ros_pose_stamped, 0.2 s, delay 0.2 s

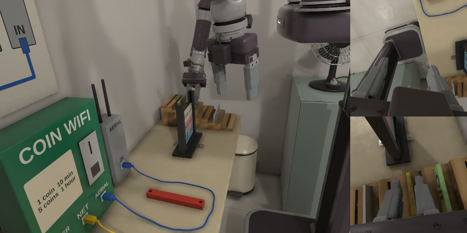R 459 -34 107, 0 65 -76, 100 -1 -1, 24. L 246 360 294, -11 -12 -99, 88 -48 -4, 68. Camera 200 915 483, 31 -86 -41, -95 -30 -7
right_pose: {position: {x: 0.4593, y: -0.0337, z: 0.1068}, orientation: {x: -0.667, y: -0.660, z: -0.244, w: 0.245}}
right_gripper: {position: 0.0237}
left_pose: {position: {x: 0.2461, y: 0.3602, z: 0.2943}, orientation: {x: 0.857, y: 0.509, z: -0.078, w: 0.021}}
left_gripper: {position: 0.0680}

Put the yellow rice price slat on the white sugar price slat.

right_pose: {position: {x: 0.4592, y: -0.0338, z: 0.0936}, orientation: {x: -0.668, y: -0.660, z: -0.245, w: 0.243}}
left_pose: {position: {x: 0.2457, y: 0.3601, z: 0.2943}, orientation: {x: 0.857, y: 0.509, z: -0.078, w: 0.021}}
